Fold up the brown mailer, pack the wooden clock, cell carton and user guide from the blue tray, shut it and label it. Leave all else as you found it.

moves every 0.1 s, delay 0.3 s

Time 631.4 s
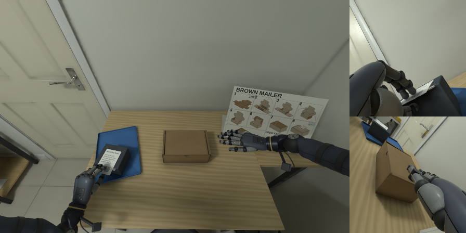C549 R572655333468594513413466536029t556604575i527641600m504654602r482645597l460623585e630576259 L421659311516553583497584446011t515467624i524442626m506441625r490460566l479461560e371587252 E500548

Lt500496500i500500499m500499499
Lt500495500
Lt500498499i499505499m500503500
Lt500494497i498509498m500506498r500499498l500499498
Lt501489496i498511497m499509497r500500497l501500497
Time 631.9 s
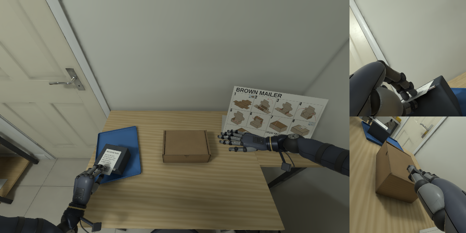C549 R572655333468594513413466536029t556604575i527642600m504654602r482645597l460623585e630576259 L421659311516553583497584446004t515462625i524443626m506442625r490460566l479461560e371587252 E500548

Lt501488495l501500497
Lr500500497l501500497
Lr500500497
Lt501491497l500500498
Lm500507496r500499497l500500498
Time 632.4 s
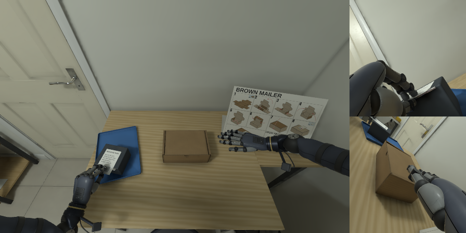C549 R572655333468594513413466536029t556604575i527642599m504654602r482645597l460623585e630576259 L421658311516553583497585447000t515459623i524446626m506444625r490460563l479461556e370587252 E500548

Ll500499498
hold
Li497509496r500499498l500499498
hold
hold
Lr500499498l500499499
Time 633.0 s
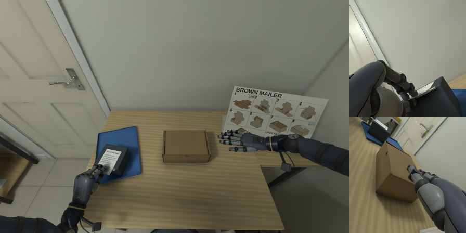C549 R572655333468594513413466536029t556604575i527642599m504654602r482645597l460623585e630576259 L421658311516553583497585447000t515459623i524446626m506444625r490459558l478459552e370587252 E500548

L500499499
L499492498
L499483495e493485497
L498475492t501492497i499508497m500505498r500499500
L497468489501500500500
L497465485504500499500i499506498
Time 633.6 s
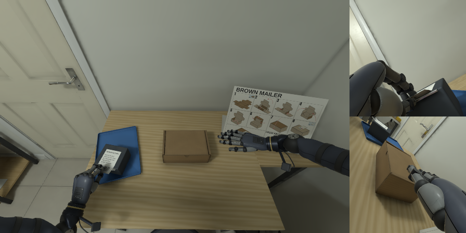C549 R572656333468594513413466536029t556604575i527642599m504654602r482645597l460623585e630576258 L421655310516553583497584446000t515458623i523448625m506446623r490458556l478458551e369584251 E500548

L501463483508499498500t501491497
L510465485511498498500
L524473494511497498500
L538487509508497498500
L547496521506496499500e521538529
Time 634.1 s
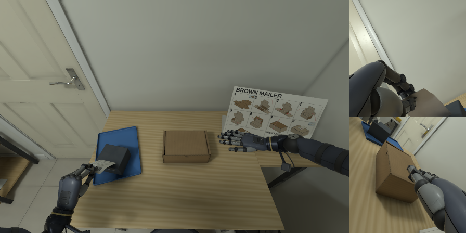C549 R572656333468594513413466536029t556604575i527642599m504654602r482645597l460623585e630576259 L421636303515545588499589455000t515459623i523448625m507446624r490457556l478458551e365575245 E500548

L549500526505496499500e526540533
L549500526504496499500e530538531
L549501525503496500500e533536528
L549500524503496500500e536534526
L549500524503497500500e539531525
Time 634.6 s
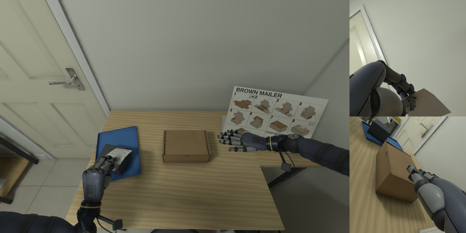C549 R572655333468594513413466536029t556604575i527642599m504654602r482645597l460623585e630576259 L442632311511535593503593465000t515459623i523448625m507446624r490457556l478458551e372589255 E500548

L549500525503497500500e542528524
L549500525503496500500e544528517
L549501524503496499500e546529509
L549502522503497499500
L550504519503498500500
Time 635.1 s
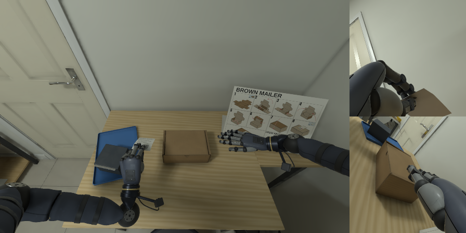C549 R572656333468594513413466536029t556604575i527642599m504654602r482645597l460623585e630576259 L471633326503529596506596471000t515459623i523448625m507446624r490457556l478458551e397610271 E500548

L551507516502498500500
L551510513e553513509
Ri500502497 L552512510e553509507
L552513509e554507503
L552514507e555505499
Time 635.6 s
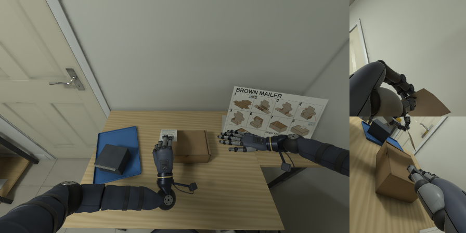C549 R572656333468594513413466536029t556604575i527642599m504654602r482645597l460623585e630576259 L498636337498524597508597476000t515459623i523448625m507446624r490457556l478458551e425621276 E500548

L542511506
Ri500502497 L521505503
hold
hold
hold
